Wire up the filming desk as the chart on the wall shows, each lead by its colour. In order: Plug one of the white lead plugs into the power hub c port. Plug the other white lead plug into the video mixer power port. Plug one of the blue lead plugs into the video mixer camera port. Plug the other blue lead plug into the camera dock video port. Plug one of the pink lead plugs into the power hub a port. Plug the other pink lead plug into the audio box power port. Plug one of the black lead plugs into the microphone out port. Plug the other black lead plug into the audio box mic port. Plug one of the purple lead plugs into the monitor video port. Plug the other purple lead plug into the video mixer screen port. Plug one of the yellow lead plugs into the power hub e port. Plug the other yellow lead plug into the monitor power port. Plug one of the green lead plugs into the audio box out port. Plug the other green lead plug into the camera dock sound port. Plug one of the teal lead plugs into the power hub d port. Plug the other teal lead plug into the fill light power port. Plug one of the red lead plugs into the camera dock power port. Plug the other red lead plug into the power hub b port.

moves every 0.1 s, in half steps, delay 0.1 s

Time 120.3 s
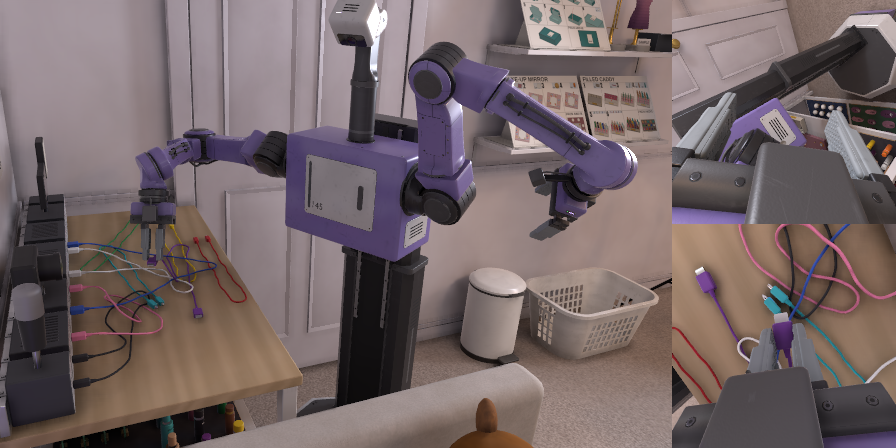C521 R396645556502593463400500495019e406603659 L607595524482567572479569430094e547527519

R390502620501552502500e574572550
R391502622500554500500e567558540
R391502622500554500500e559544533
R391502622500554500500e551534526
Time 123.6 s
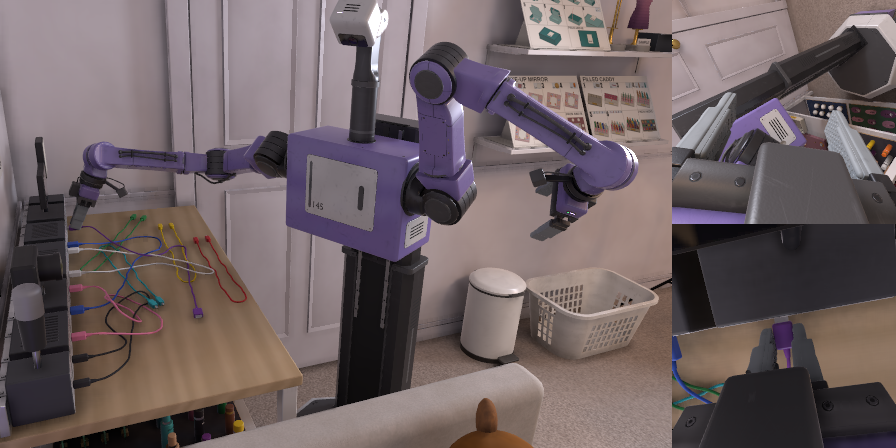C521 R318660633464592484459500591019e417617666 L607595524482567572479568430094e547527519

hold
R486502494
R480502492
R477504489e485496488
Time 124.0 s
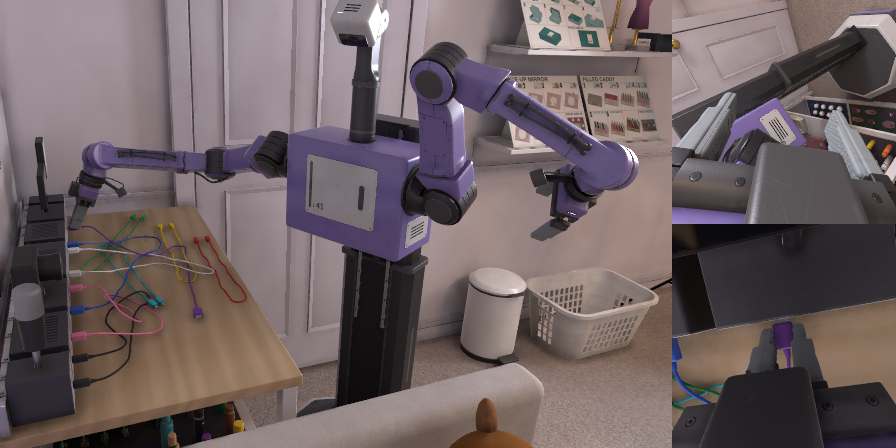C521 R318659633464592484459500591019e417616666 L607595524482567572479568430094e547527519

R472506489
hold
R483506493499500503500
R492504497
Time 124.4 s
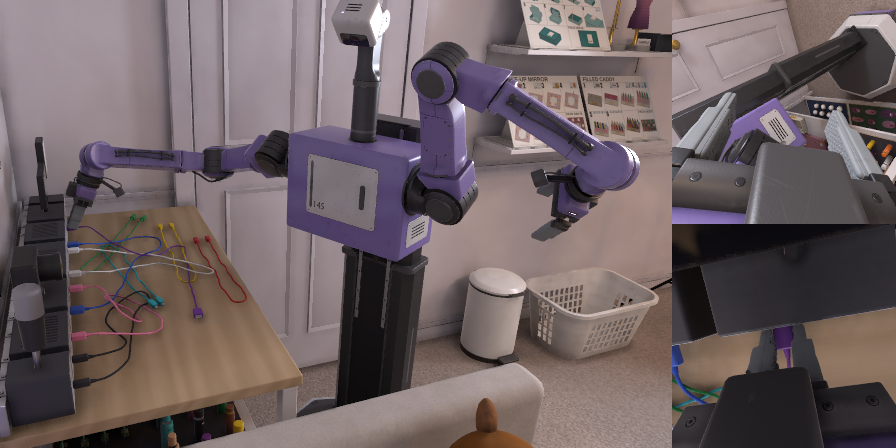C521 R316659633465592484459500591019e415616665 L608596524482567572479568430094e547527519

R500502500
R503500501
R503500501
hold
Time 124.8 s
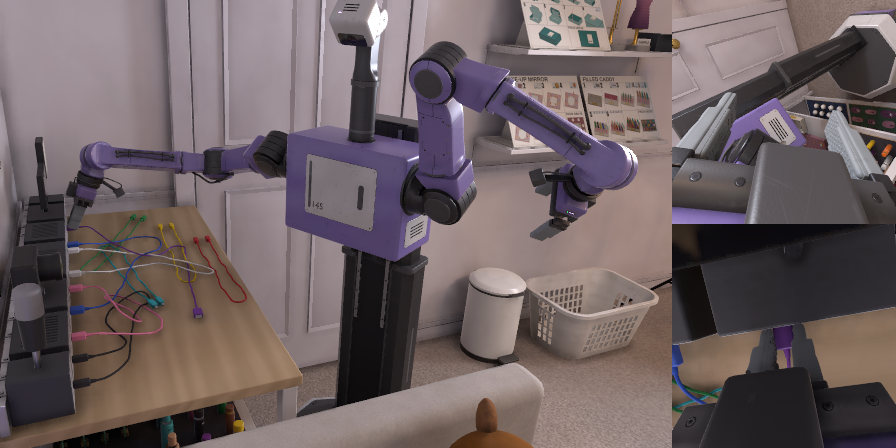C521 R316659633464592484459500591019e416616665 L607595524482567572479569430094e547527519

hold
hold
R502500499500500500513
hold
hold
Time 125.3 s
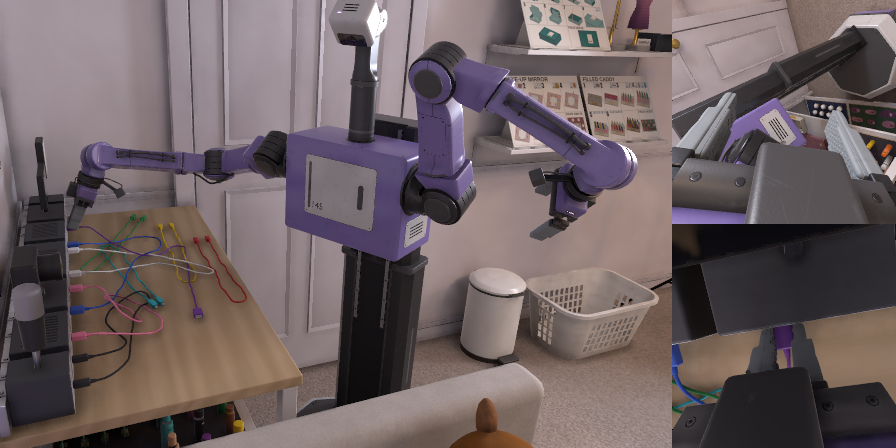C521 R316660633463592484459499591031e417617666 L607595524482567572479569430094e547527519

hold
R501498502
R505484502
R515464504
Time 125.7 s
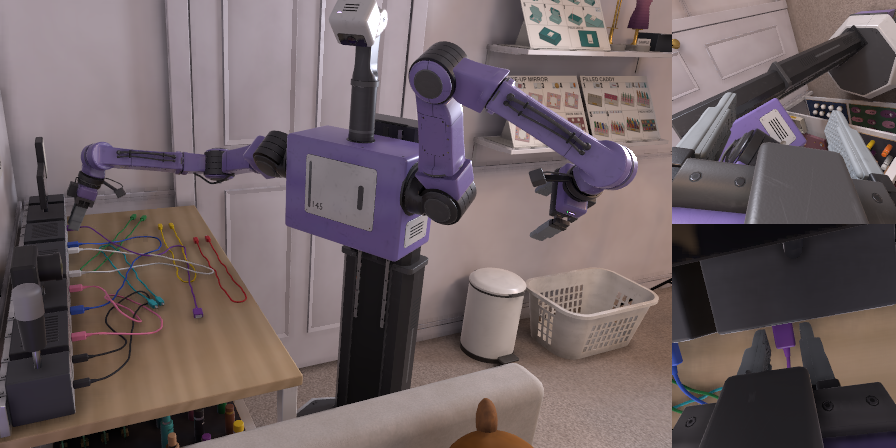C521 R317659633463592484459499591032e417617666 L607595524482567572479569430094e547527519

R530440503500498500500
R548424498500496500500e522508516
R570426474501488497500e530514519
R591438445501480497500e532516520
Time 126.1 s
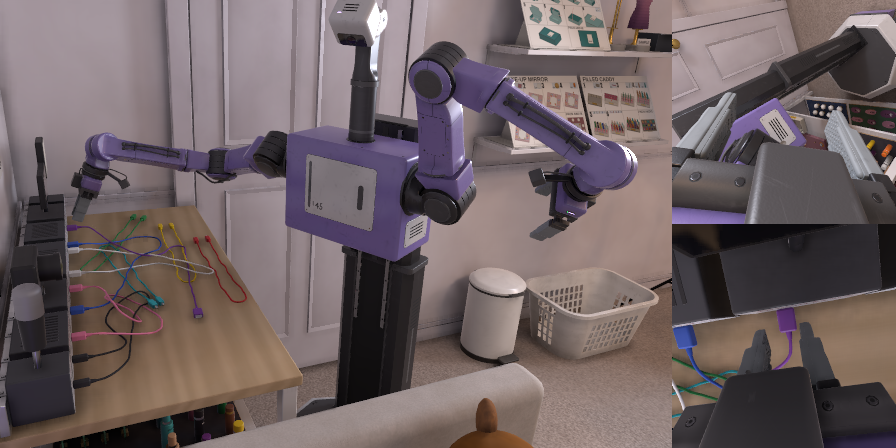C521 R321651633463592484458500591032e419617667 L607595524482567572479569430094e547527519

R607462419504468494500e532514520
R616480401504460494500e529510517
R618494391504452491500e522506513
R620500388504450491500e513500509
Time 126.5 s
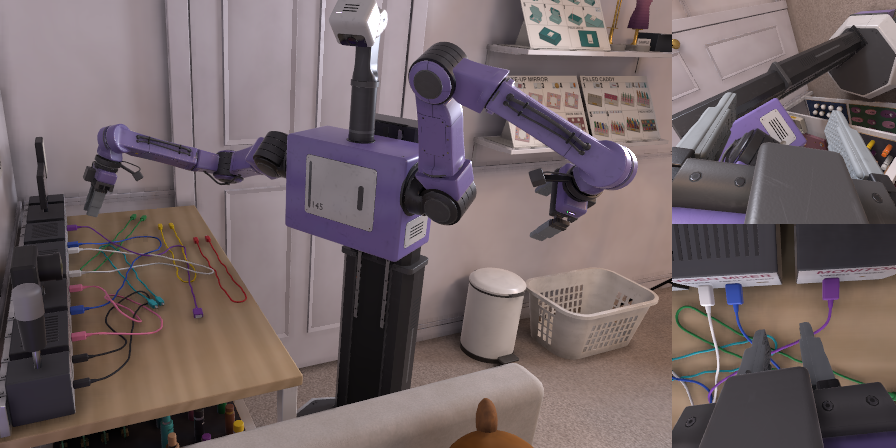C521 R336645622468593480445499584032e424620670 L607595524482567572479569430094e547527519

R619504386506448490500e505496506
R622504387507446492500e499492503
R622504387507446492500e491486500
R622502387507446492500e482482496
